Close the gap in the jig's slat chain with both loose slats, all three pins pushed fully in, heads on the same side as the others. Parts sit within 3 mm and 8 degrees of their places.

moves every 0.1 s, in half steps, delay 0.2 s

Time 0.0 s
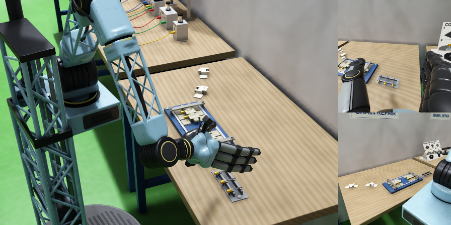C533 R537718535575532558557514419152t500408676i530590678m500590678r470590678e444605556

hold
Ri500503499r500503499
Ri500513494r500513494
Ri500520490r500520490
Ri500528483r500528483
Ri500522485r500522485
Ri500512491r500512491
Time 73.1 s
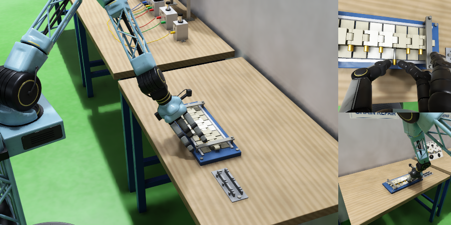C533 R508773628547588507533489406017t500479675i530599675m500519678r470598676e419627678

R471498482504506501500i500509494m500501500r500510494
R474500478509514505500t500499501i500514491m500502501r500515491
R488500470514520505500i500516490m500502501r500516490
R501500466512518504500i500516489m500502501r500514490
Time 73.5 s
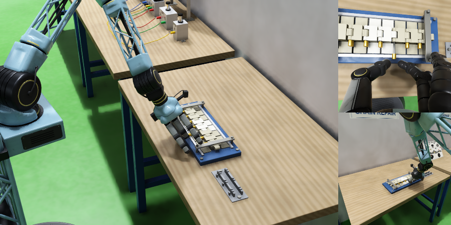C533 R504773626546588507530492405017t500478675i530603673m500519677r470602673e419625677

R505502474508512503500i500512491r500512491
R504502488503506502500i500507494r500509492
Ri500504496r500506495
hold
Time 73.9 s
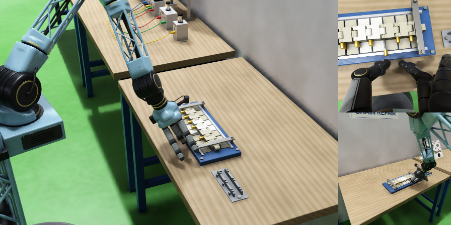C533 R503773620545589508519500402020t500477676i530621660m500520678r470620661e423623671

Ri500503497
Ri500505496
hold
Ri500503497
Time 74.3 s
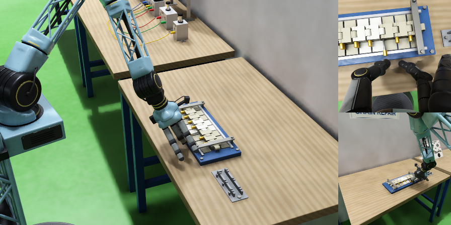C533 R504773620545589508519500402020t500477676i530621660m500521678r470625657e424622670

hold
R503500502
R512498504
R518498506
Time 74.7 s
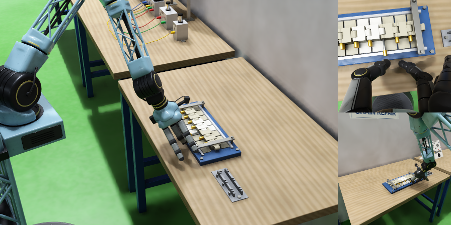C533 R504773620545589508519500402020t500477676i530625657m500521678r470625657e424622670

R519500508
R521500509e506506502
R521500509e505506504
R519500508e504504501
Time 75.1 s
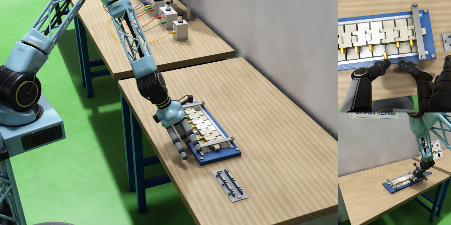C533 R507773621545589508519500402020t500477676i530625657m500521678r470625657e424622670

R518500506e506504499
R518500506e504504498
R515500507e504502498
R511498506e503502500
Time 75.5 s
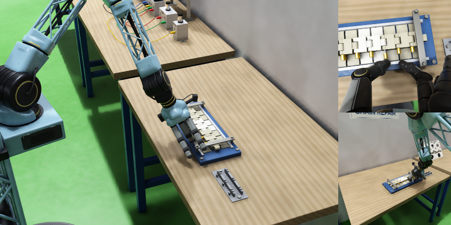C533 R512773623545589508519500402020t500477676i530625657m500521678r470625657e426623670

hold
hold
hold
hold
hold
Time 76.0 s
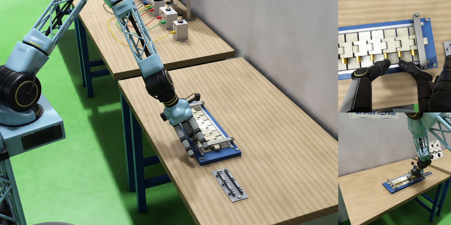C533 R513773624545589508519500402020t500477676i530625657m500521678r470625657e426624670

R486484495t500496500m500504500
R475464490t500491500m500507500
R473436489501500496500t500489500m500510500
R479420491502500491500t500489500m500511500
R482412494503500487500t500492500m500509500
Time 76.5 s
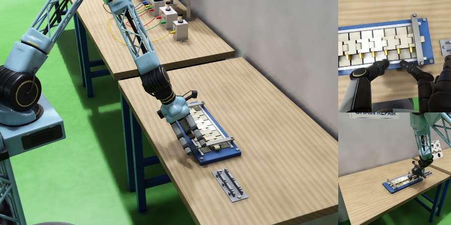C533 R510768623545589508519500402029t500472676i530625657m500525678r470624657e423620668

R483416492503500482500
R486432495503500487500e443458479
R491452498502500491500
R497476500
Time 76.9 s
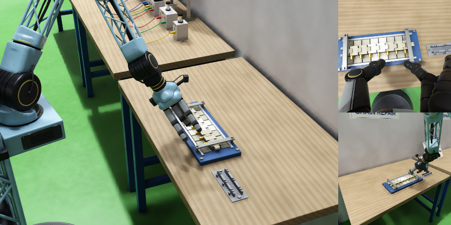C533 R506749621554583510519500402048t500463676i530625657m500535678r470624657e409606661

hold
R501500498
hold
hold
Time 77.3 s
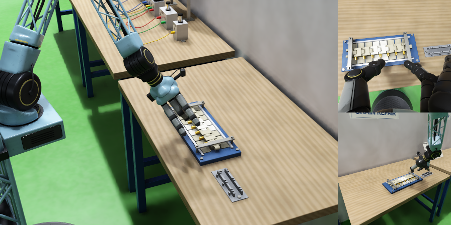C533 R506745621556582511519500402049t500463676i530625657m500536678r470624657e403602659

hold
hold
hold
hold
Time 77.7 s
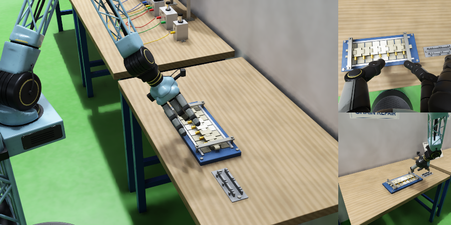C533 R506745621556582511519500402049t500463676i530625657m500536678r470624657e403602659

hold
hold
hold
hold
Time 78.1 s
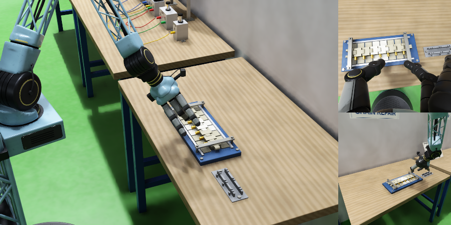C533 R506745621556582511519500402049t500463676i530625657m500536678r470624657e403602659

done
